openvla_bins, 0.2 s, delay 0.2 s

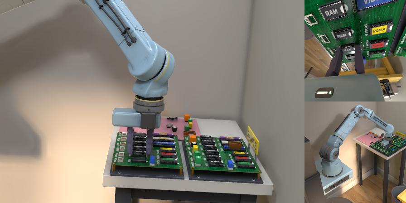R -14 105 1140, -6 96 26, 100 6 3, 30. Camera 416, 6 -97 -24

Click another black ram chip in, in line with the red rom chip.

128 131 129 128 128 128 0
